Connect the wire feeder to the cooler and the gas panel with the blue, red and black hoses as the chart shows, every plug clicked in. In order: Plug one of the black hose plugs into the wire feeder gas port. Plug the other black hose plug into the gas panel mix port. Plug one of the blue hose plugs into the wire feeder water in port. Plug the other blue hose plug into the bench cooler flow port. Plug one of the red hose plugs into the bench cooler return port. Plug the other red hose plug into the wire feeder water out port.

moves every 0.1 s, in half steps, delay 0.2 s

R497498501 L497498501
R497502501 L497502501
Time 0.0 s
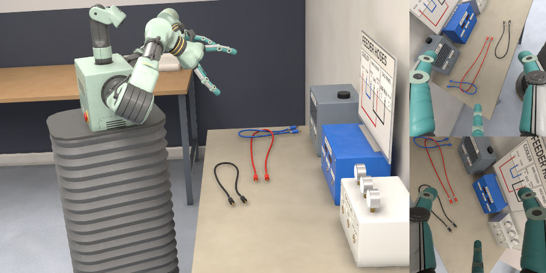C522 R502617679571562533557477421142t500418647i571541647m429541647e444614601 L486633794552560440426497433142t500582647i571459647m429459647e425644872

R497516501e502516501 L497516501e500520500
R497534501e502536501 L497536501e500538500
R496554500e503558499 L497556501e500558500
R498568499e506572499 L497568501e498570499
R498568499e506570499 L497566501e500568500
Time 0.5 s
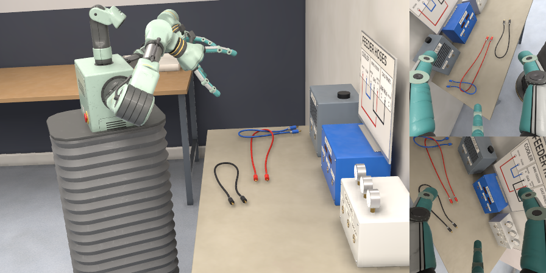C522 R502619679571562533557477421142t500418647i571541647m429541647e445616601 L486635794552560440426497433142t500582647i571459647m429459647e425646872

R498564499e504566500 L497562501e498564499
R496558500e500560500 L497558501e500562500
R496550500e494550501 L497552501e503556499
R496536500e492534502 L497536501e506544499
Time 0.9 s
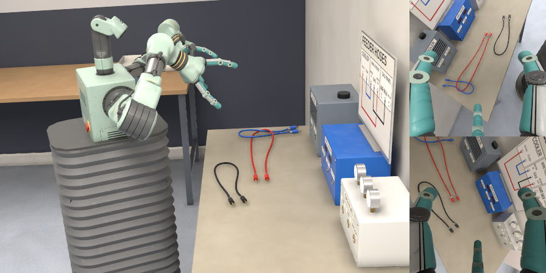C522 R502629679571562533557477421142t500418647i571541647m429541647e445627601 L486645794552560440426497433142t500582647i571459647m429459647e425656873

hold
hold
hold
hold
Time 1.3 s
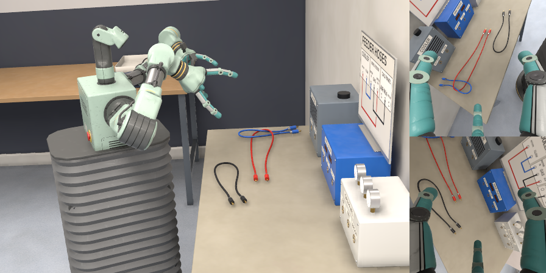C522 R502636679571562533557477421142t500418647i571541647m429541647e444634601 L486652794552560440426497433142t500582647i571459647m429459647e425663872

hold
B499495498
R497498501 B497488494
L498498496 B494478489
B492470484
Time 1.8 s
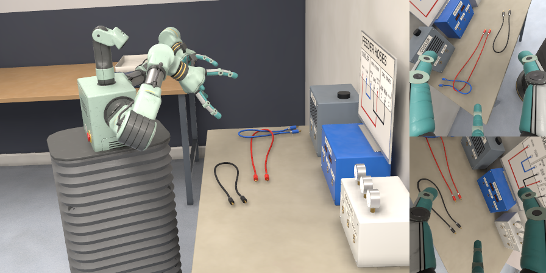C522 R502636679571562533556477421142t500418647i571541647m429541647e444634600 L486652794552560439425497433142t500582647i571459647m429459647e425663872

B490461481
B487454477
B485447474
B484441470
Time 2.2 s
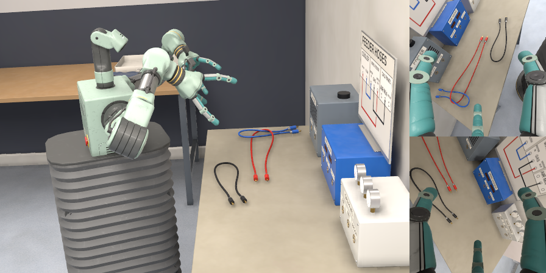C522 R500636661573562529553477418142t500418647i571541647m429541647e440634587 L489652776549560437423497437142t500582647i571459647m429459647e432663859

B483436468
B481432466
B480430465
B479428463
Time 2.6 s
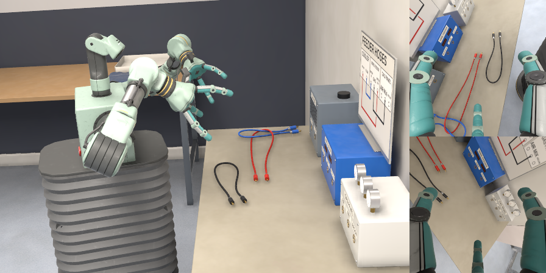C522 R496636633574562524547477415142t500418647i571541647m429541647e429634561 L493652748545560434418497443142t500582647i571459647m429459647e443663833

B479427463
B479428463
B480430465
B481432466
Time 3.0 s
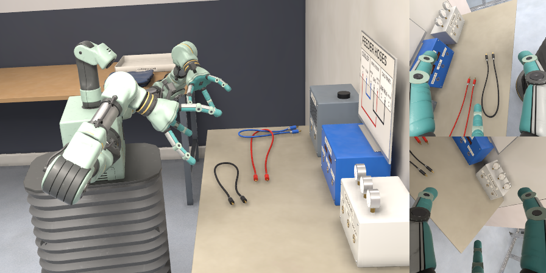C522 R485636588577562516537477410142t500418647i571541647m429541647e413634529 L496652703537560429412497452142t500582647i571459647m429459647e454663798

B482436468
B484441470
B485447473
B487454477
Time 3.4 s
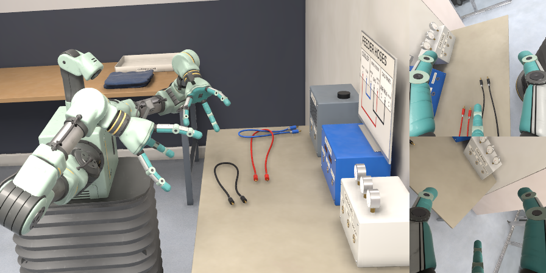C522 R473637553578562509529478407142t500418647i571541647m429541647e395634500 L494652666530560426408497460142t500582647i571459647m429459647e461663764

B489461481
B492469485
B495478489
B497488493
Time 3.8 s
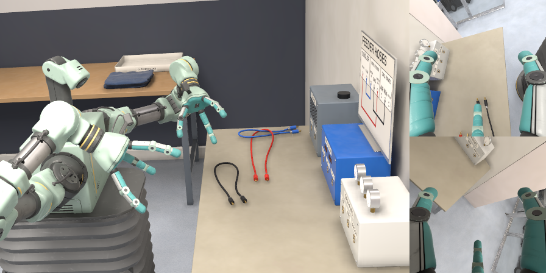C522 R463637532578562504523478405142t500418647i571541647m429541647e380633481 L491652644526560425406497466142t500582647i571459647m429459647e463663741

hold
hold
hold
hold
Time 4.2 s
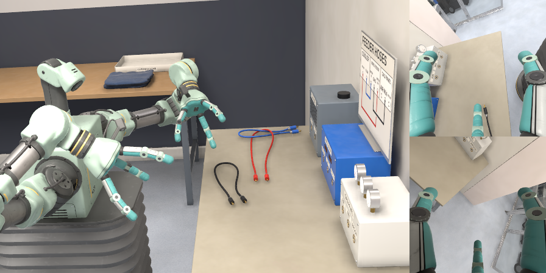C522 R459637524578562503521477405142t500418647i571541647m429541647e375633475 L490652636524560424405497468142t500582647i571459647m429459647e464664733

hold
hold
hold
hold
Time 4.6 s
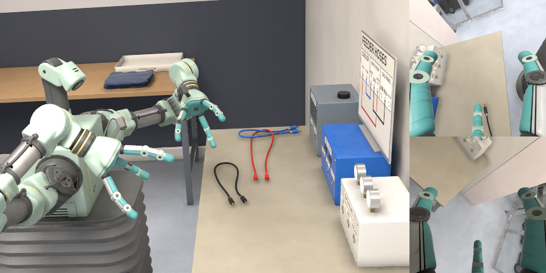C522 R460637525578562503521477405142t500418647i571541647m429541647e376634475 L490652637524560424405497468142t500582647i571459647m429459647e465663733

hold
L504508509499494506500t500493500i494503500m506503500
L508518517497490512500t500488500i489506500m511506500
L515534528495482523500t500489500i490506500m510506500
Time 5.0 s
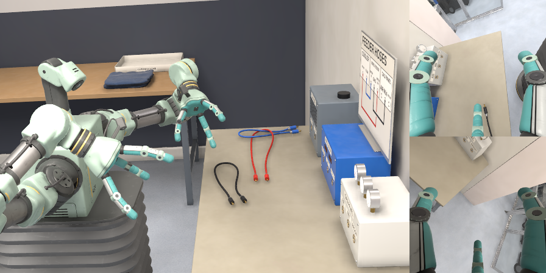C522 R459636525578562503521477405142t500418647i571541647m429541647e376634475 L489652637524560424405497468142t500582647i571459647m429459647e465663732

L520546536495476530500t500491500i491506500m509506500
L525556544494470536500t500494500i490506500m509506500
L527560548493468538500t500495500i490506500m510506500
L529562549493466541500t500495500i490505500m510505500
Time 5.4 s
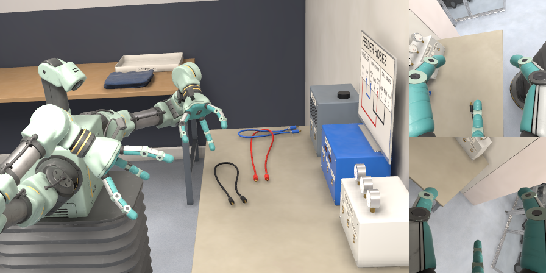C522 R459637525578562503521477405142t500418647i571541647m429541647e376634475 L492657640524561425410486460119t500568647i558467647m442467647e462666735

L529562549493466541500t500493500i490505500m510505500
L529562549493466541500t500492500i490506500m510505500
L529562549493466541500t500492500i490506500m510506500
L529562549493466541500t500492500i490506500m510506500
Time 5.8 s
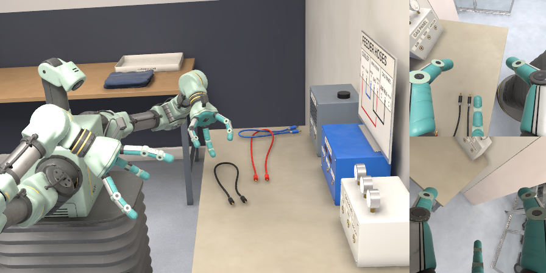C522 R459636525578562503521477405142t500418647i571541647m429541647e376634475 L496667647524564427423467446096t500561647i546473647m454473647e456671739

L529562549494466539500t500491500i490506500m510506500
L529562549494466539500t500491500i489506500m511506500
L529562549494466539500t500490500i489506500m511506500
L529562549493466541500t500488500i489506500m511507500
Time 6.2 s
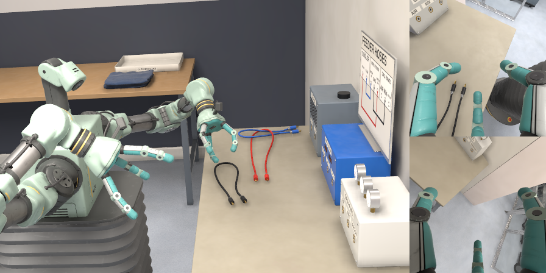C522 R459636525578562503521477405142t500418647i571541647m429541647e376634475 L501677655523566428442450436071t500550647i535480647m465480647e451675742

L529562549493466541500t500488500i489506500m511507500
L529562549493466541500t500487500i495503500m505503500
L530562547493466541500t500487499i496503499m505503499
L530564547493466541500m502501499
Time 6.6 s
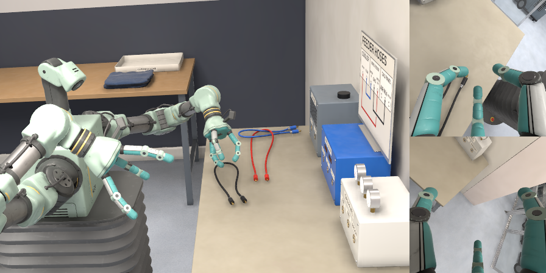C522 R459636525578562503521477405142t500418647i571541647m429541647e376634475 L506686662521568430466438429042t500536647i522487647m478487647e447678744

L530562547492466540500t500493497i488507495m512507495
L529562549493466538500t500498500i499501500m501500500
L526558545494468536500t500495499i494503498m506503498
L521548539495474530500t500486495i485508492m515508492
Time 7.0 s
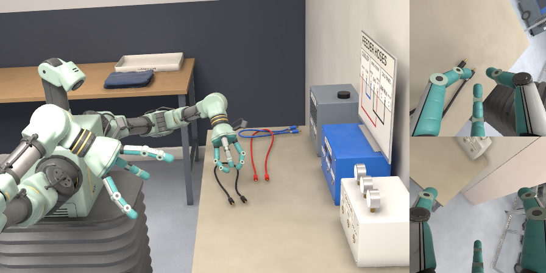C522 R459636525578562503521477405142t500418647i571541647m429541647e376634475 L510695668519569430489431428028t500525646i518490646m482490646e445681745

L515536528497480524500t500500501i502499501m498499501
L510522518498488515500t500503502i507496503m493496503
hold
hold
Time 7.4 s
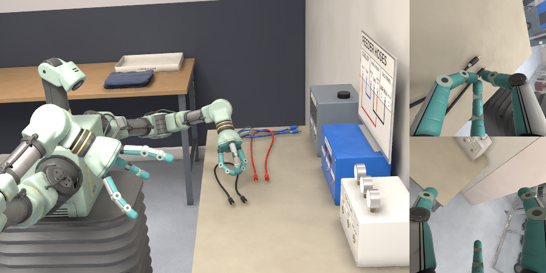C522 R460636525578562503521477405142t500418647i571541647m429541647e376634475 L513703674517570431512429431006t500516643i508496641m493495641e444683745

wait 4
L497496501
L496494500
hold
hold
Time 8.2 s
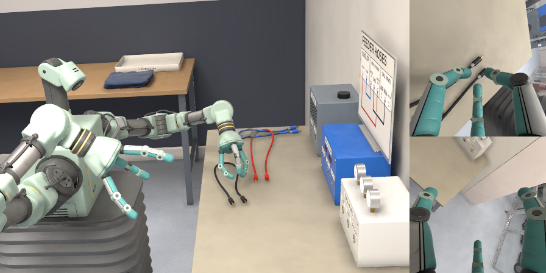C522 R460636525578562503521477405142t500418647i571541647m429541647e376634475 L514705675517570431516429432027t500522646i519489646m482489646e444683745

hold
hold
L504504486509500501500
L507512469517500503500
L514524447529502506500
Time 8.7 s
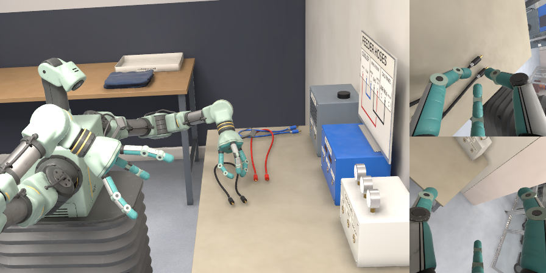C522 R459636525578562503521477405142t500418647i571541647m429541647e376634475 L514704675517570431516429431027t500522646i519489646m482489646e444683745

L518532433535502508500
L519538432537502509500e578500436
L518540438532502506500e569502439
L511540455523500505500
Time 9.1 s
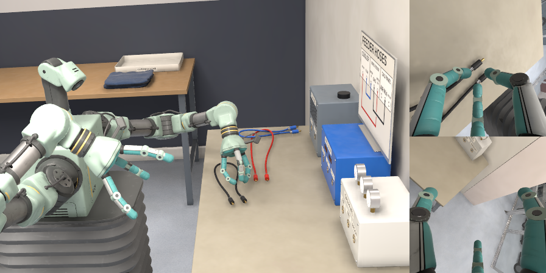C522 R460636525578562502521477405142t500418647i571541647m429541647e376634475 L516708668513580441518439422027t500522646i519489646m482489646e450683741

L508538472
L509530489502494501500
L514520500492488497500
L517510506483486494500
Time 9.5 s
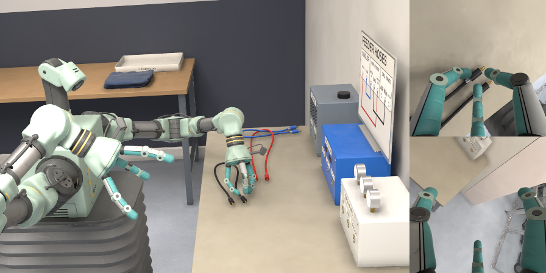C522 R460637525578562503521477405142t500418647i571541647m429541647e376634475 L518715662511586451519450416027t500522646i519489646m482489646e459683733

L514506508472486492500
L508502510462490488500
L501502510456494487500
L496502510456498487500
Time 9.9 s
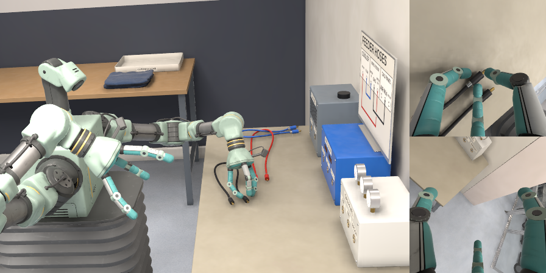C522 R459636525578562503521477405142t500418647i571541647m429541647e376634475 L521717662516583446523444420027t500522646i519489646m481489646e457687733

L495502508459500486500
L496506507467500489500
L497510505475498491500
L497516505483498494500
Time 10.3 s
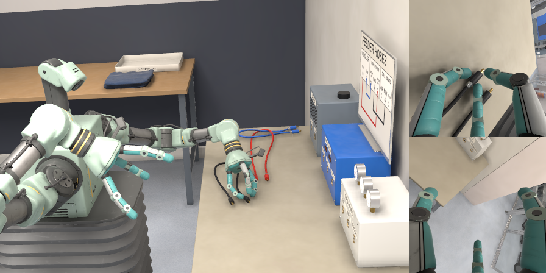C522 R459636525578562503521477405142t500418647i571541647m429541647e376634475 L521717662522568430520427435027t500522646i519489646m481489646e449694736

L498520503488500497500
hold
hold
L498506499i501498501
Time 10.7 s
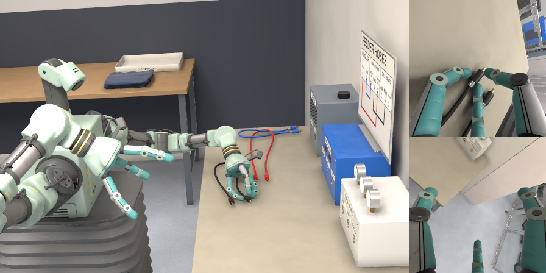C522 R459636525578562503521477405142t500418647i571541647m429541647e376634475 L521719663525558423517419444027t500522646i518490646m481490646e444699737

Lt500496500i497499501m503499501
Li496500501m504500501
Lt500495500
Lt500495500i496500500m505500500
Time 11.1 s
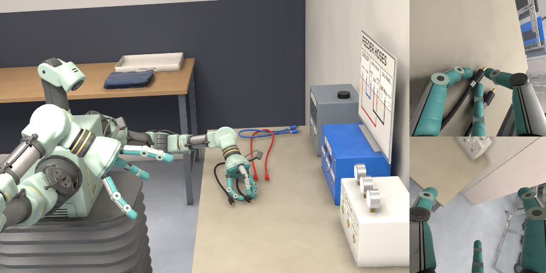C522 R459636525578562503521477405142t500418647i571541647m429541647e376634475 L521720663525557422517418445023t500521646i517492646m482492646e443700737

Lt500496500i496500500m504500500
Lt500499499i497500499m503499499
Lt500497498i493502497m507501497
Lt500495496i489504494m511504494
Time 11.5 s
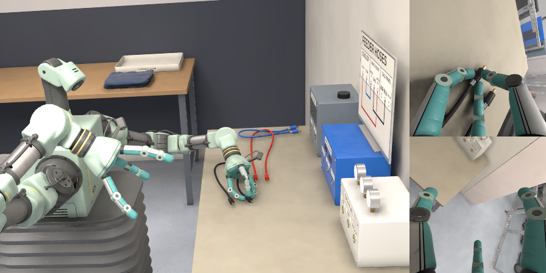C522 R459636525578562503521477405142t500418647i571541647m429541647e376634475 L521720663524557422517418445015t500515646i514494646m485494647e443700737

hold
hold
Lt500498499
L497498501t500498500
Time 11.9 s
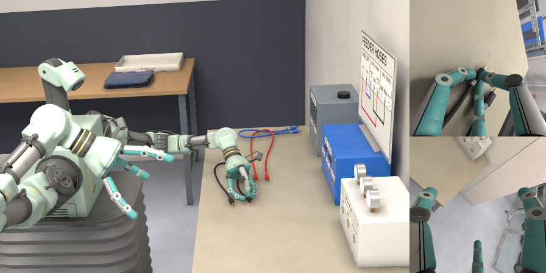C522 R460637525578562503521477405142t500418647i571541647m429541647e376634475 L521720663524558422517418445011t500512643i513496645m486496645e444700737

hold
hold
Lm511502495
Li489502495
hold
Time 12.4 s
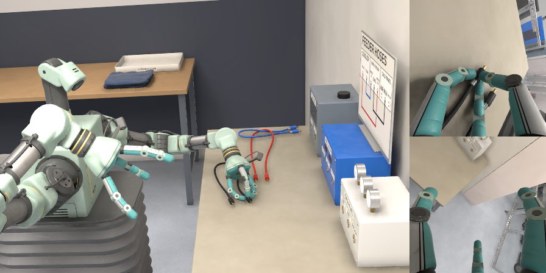C522 R459636525578562503521477405142t500418647i571541647m429541647e376634475 L521720663524558422517418445011t500512644i513496645m486496645e443700737

L499496502t500498499
L500484500500498500500t500497499i488502495m512502495
L502472501500496500500
L510460506499488502500
L520454510497480505500t500498499i488503494m512503494
L532454517494468506500
L543460522491460506500
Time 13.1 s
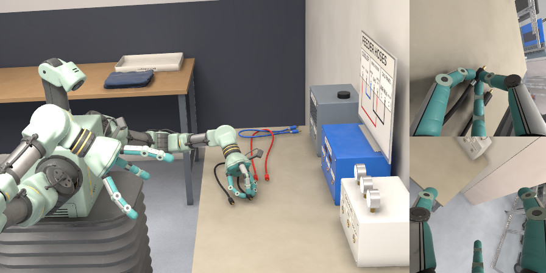C522 R460636525578562503521477405142t500418647i571541647m429541647e376634475 L521718663525558422519418445010t500511644i513495646m487495645e444699737

L549470524490454508500e500510493
L552478526487452509500
L553482524487452509500i487503494
L552484526487450506500m513503494
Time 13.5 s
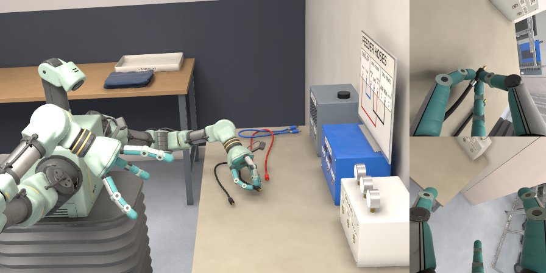C522 R459636525578562503521477405142t500418647i571541647m429541647e376634475 L529712666539556427533417454010t500511644i513495645m487495645e444698738

L553486524487450506500t500499499
L551486525487450506500
L553486524489450507500
L553486524487450509500
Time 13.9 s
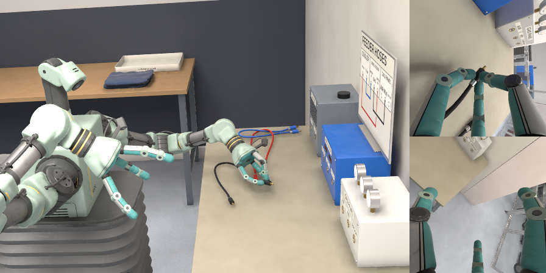C522 R460637525578562503521477405142t500418647i571541647m429541647e376634475 L537710670555553435546416470010t500511644i513495645m487495645e444701736

L553486524487450509500m513502494
L553486524486450508500
L553486524487450506500
L553486524487450506500
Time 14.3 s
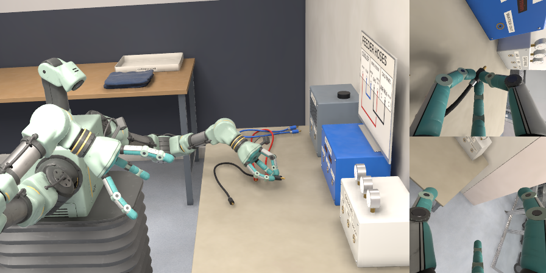C522 R460636525578562503521477405142t500418647i571541647m429541647e376634475 L546708674567552447555417488010t500511643i513495645m487495645e446703733

L555486525489450507500
L556486523489452507500
L558488520489456507500
L562490518490460505500i486502494
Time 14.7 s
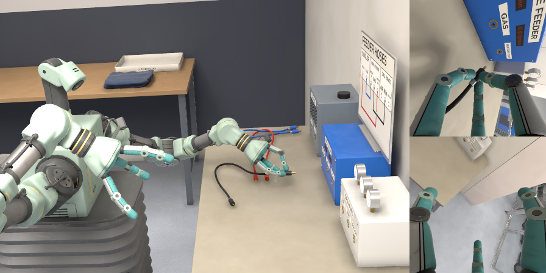C522 R459636525578562503521477405142t500418647i571541647m429541647e376634475 L555706678577552462558419508010t500511643i514495645m487495645e450704728

L566496511492470505500
L567500506496480502500t500499500m512503494
L563502502i486502493
L554504501
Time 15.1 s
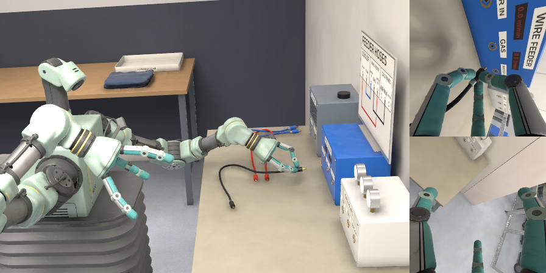C522 R460637525578562503521477405142t500418647i571541647m429541647e376634475 L563705681581552474558422523010t500511643i514495646m487494645e457704722

L538500500
L521500501
hold
hold
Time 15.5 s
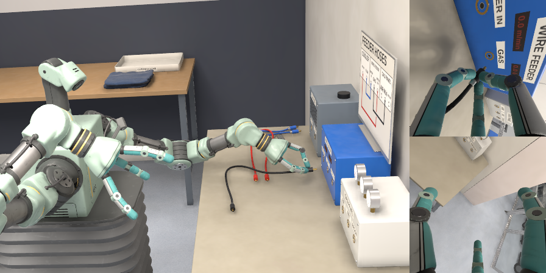C522 R460637525578562503521477405142t500418647i571541647m429541647e376634475 L573706681582553477557422526010t500511644i514495645m487495645e462702716

hold
hold
L512498503500498504500t500495497i480505489m518506490e516476501
L526500504501496510500t500492496i477506487m521508488e528458496
L536500506500496512500m521508487e536450492
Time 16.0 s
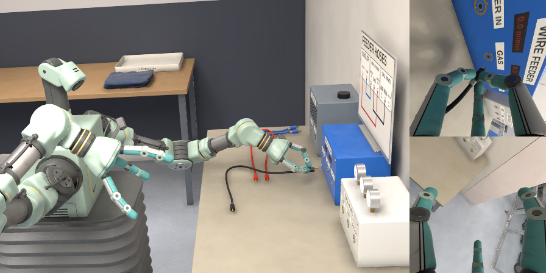C522 R459637525578562503521477405142t500418647i571541647m429541647e376634475 L573706681582553478557422526010t500511644i514495645m487495645e463702715

L537502504500496512500i477506486e537452486
L531500503t500495497e530462486
L525498502e525470487
L518496502
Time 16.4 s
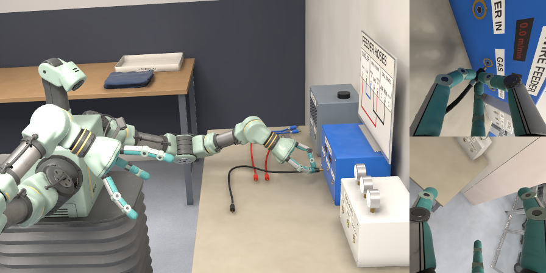C522 R460637525578562503521477405142t500418647i571541647m429541647e376634475 L578707682580557479560425527008t500509643i513495645m487495645e467696715

L516496501
L514498500m521507487
L514498500
L514496500i476505486
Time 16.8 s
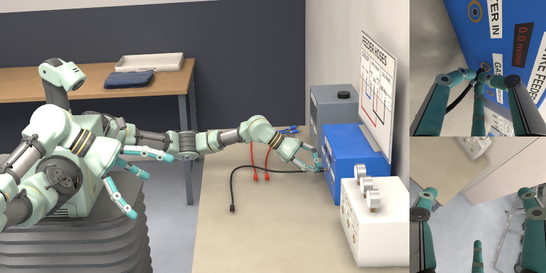C522 R459637525578562503521477405142t500418647i571541647m429541647e376634475 L582707682579558479562426527008t500509643i513496645m487495645e470692713

L516496501
Lt500496498i477505486
Lm522507487
Lt500497499i477506487
